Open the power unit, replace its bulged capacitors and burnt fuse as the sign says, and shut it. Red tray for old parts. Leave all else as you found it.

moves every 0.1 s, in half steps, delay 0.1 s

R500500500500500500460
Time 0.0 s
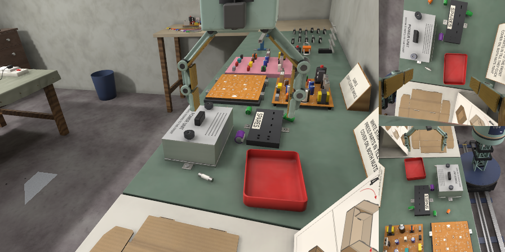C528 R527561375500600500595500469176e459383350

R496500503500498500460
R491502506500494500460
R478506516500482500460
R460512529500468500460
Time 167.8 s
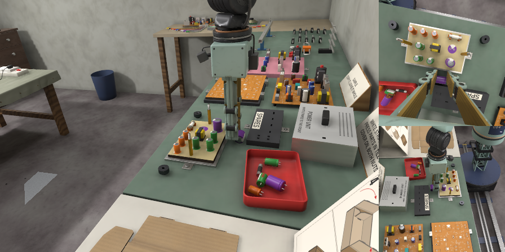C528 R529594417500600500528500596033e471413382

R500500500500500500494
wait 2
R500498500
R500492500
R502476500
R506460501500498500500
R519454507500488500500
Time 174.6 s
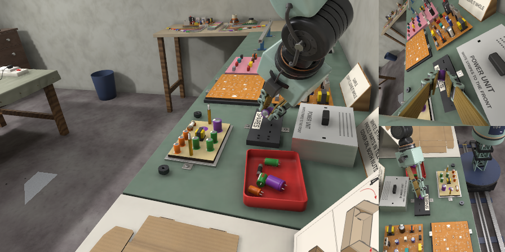C528 R557586427498575566552557436023e492426352

R509498517510558549500
R509498517510558551500
R511500516511558553500
R511500516509558553500
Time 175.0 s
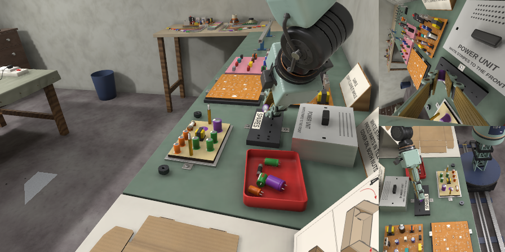C528 R558586431501571571497571429023e494429352

R509498517511556553500
R507498519511554555500
R509500517511554555500
R511500516511554555500
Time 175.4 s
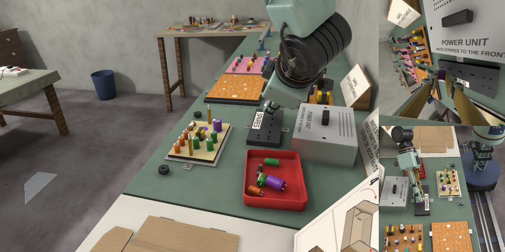C528 R560586435503566575444563447023e495431353

R509500517513554557500
R509498517513552557500
R509500517513550557500
R509500515513546555500
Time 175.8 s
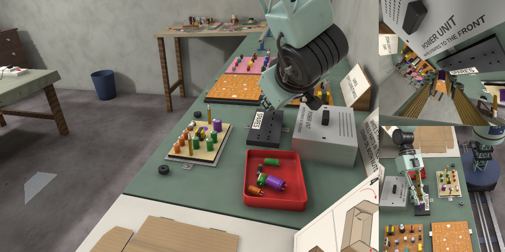C528 R562586438506561579408534480023e496434354

R509506515512542549500
R506510511508530537500
R503516508506520523500
R502516502
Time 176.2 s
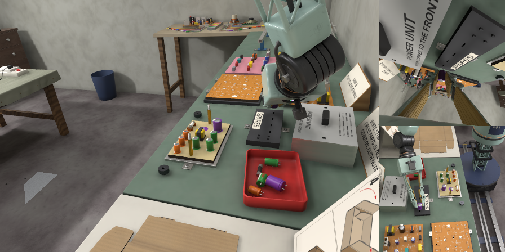C528 R564587441508558581400503507023e497437355

R500512500
R500506498
hold
hold
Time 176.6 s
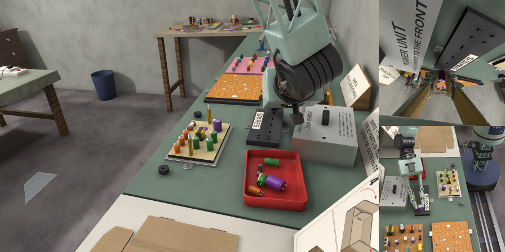C528 R564589441509557581400501510023e498440355

hold
R500502500500502500500
hold
R500506500
R500508500
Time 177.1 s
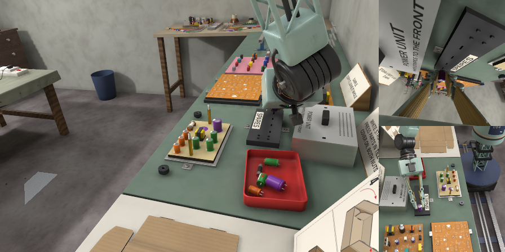C528 R564590441509557581401501511023e498440355

R500512502
R500512500500502500500
R502510500
R500506500
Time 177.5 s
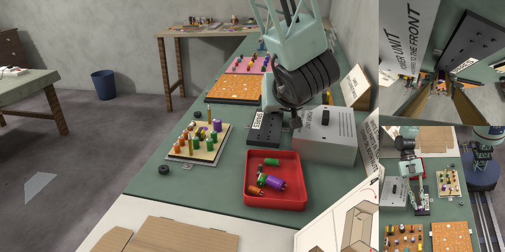C528 R564592441510558581401501511023e499441355

hold
hold
R500500500500500500510
hold
hold
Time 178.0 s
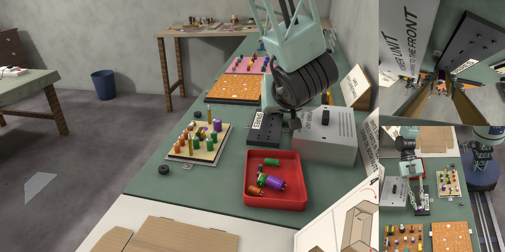C528 R564593441510558581401501511023e499442355

hold
hold
hold
R500496500
R500486500
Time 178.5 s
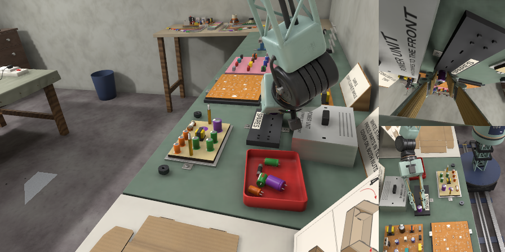C528 R564593441510557581401501511034e499442355

R500468500500496500500
R500454500497492496500
R500454502494480489500
R499462504489468482500
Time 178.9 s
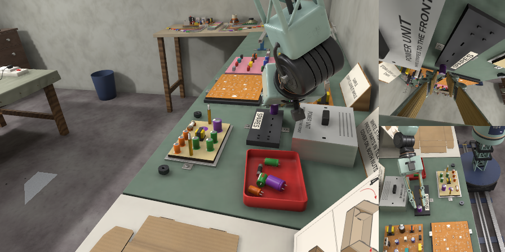C528 R564585441508558581400503508034e497438355

R501482506486456474500
R501494506483448468500
R501502506480444467500
R499500506478444467500
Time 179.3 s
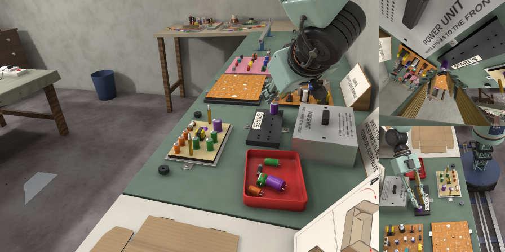C528 R564582442495567574406522474034e496435356

R499500508476444465500
R501502508476444465500
R499502506474444466500
R499502506472444466500
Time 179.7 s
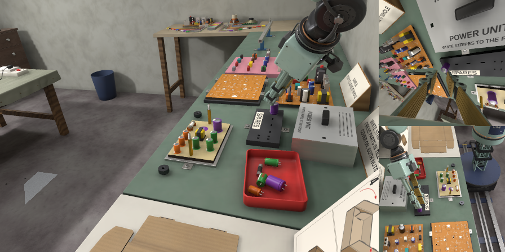C528 R564582443485580558433535434034e494436362

R499498506470444468500
R501500506468444469500
R499502508468444469500
R499502508467444471500
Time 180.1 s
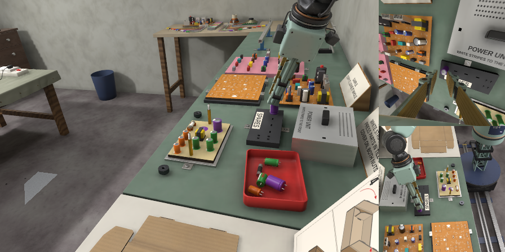C528 R564582444485593534474530408034e490436373

R499504506465446471500
R499508506465448473500
R499514506472456478500
R499524504477468485500
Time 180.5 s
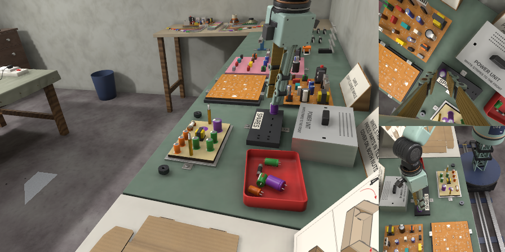C528 R565583446495599509516509402034e483436386

R498528502487482492500
R496522503493494495500
R498512500
hold
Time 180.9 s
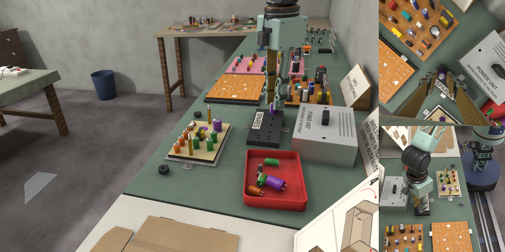C528 R565588446500600500527500404034e481439392

hold
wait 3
R500502500
hold
R500504500
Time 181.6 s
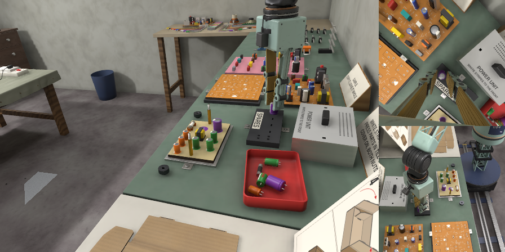C528 R564588446500600500527500404034e481439393

R500502498500500500480
hold
hold
hold
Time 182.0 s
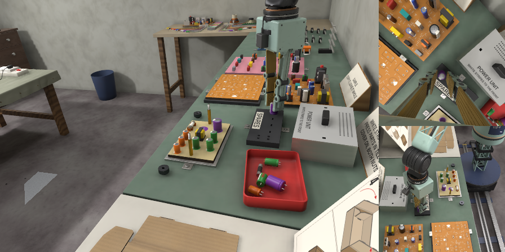C528 R564588446500600500527500404034e481440393

hold
hold
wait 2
R500496500
R500488500
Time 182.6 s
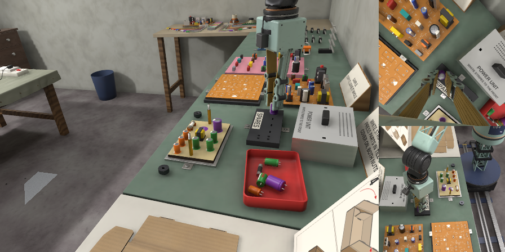C528 R564588446500600500527500404023e481440393

R500468500
R500446500
R498422500
R491412497
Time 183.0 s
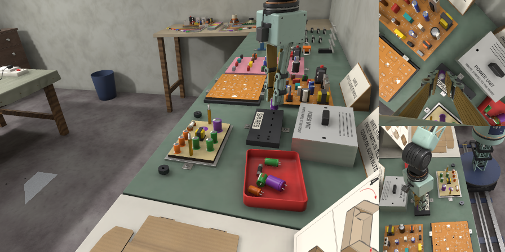C528 R564582446501600500527500404023e479436392

R470424491
R449444484
R425470478
R408488473
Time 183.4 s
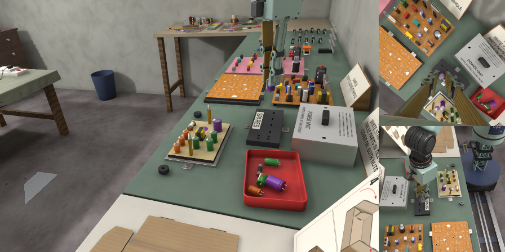C528 R559567444501600501527500404023e473421389

R398498470
R394498469
R394498469
R397500468
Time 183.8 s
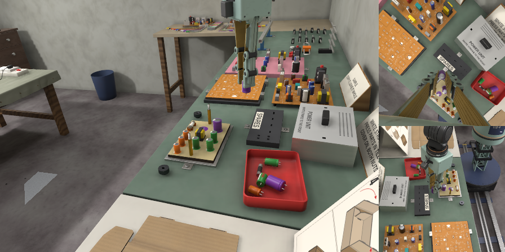C528 R538565438502600501527500404023e462405386

R397502468
R402508472
R417524477497502505500
R442544481
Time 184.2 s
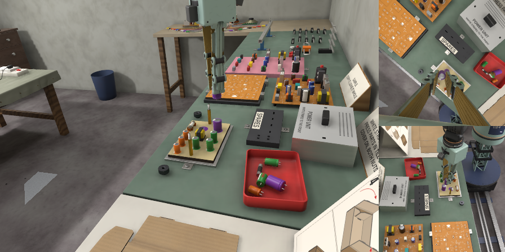C528 R517566432502600501527500404023e452394384

R466566489
R485576496
R498566500
R500546500
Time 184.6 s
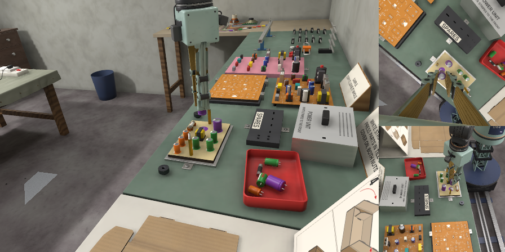C528 R508578429500600499526499403023e453398388

R500524500
R500516500
hold
hold
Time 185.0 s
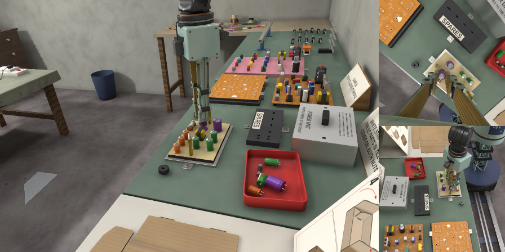C528 R508585429500600500526500403023e456402390

hold
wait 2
R500502500
R500506500
R500510500
